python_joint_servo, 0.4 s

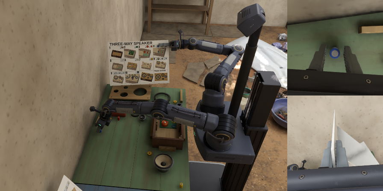R joints 124 62 115 114 -15 15 -28, 425 -469 367, 98 17 0, 15 -85 -50, 3. L joints -12 87 -8 20 -13 56 2, 769 49 26, 36 -8 -93, -22 -98 0, 33. Torso joints 530. Base. Camera 386 1191 1209, 7 -79 -61, -100 -10 1
right.servo_j([2.158, 1.083, 2.012, 1.996, -0.263, 0.267, -0.496])
right.gripper.move(0.003)
left.servo_j([-0.204, 1.517, -0.132, 0.344, -0.230, 0.971, 0.028])
left.gripper.move(0.033)
torso.move(0.530)
base.move(0.000, 0.000, 0.000)

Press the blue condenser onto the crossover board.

right.servo_j([2.152, 1.097, 2.013, 1.998, -0.264, 0.260, -0.501])
right.gripper.move(0.000)
left.servo_j([-0.207, 1.519, -0.135, 0.338, -0.231, 0.977, 0.040])
left.gripper.move(0.000)
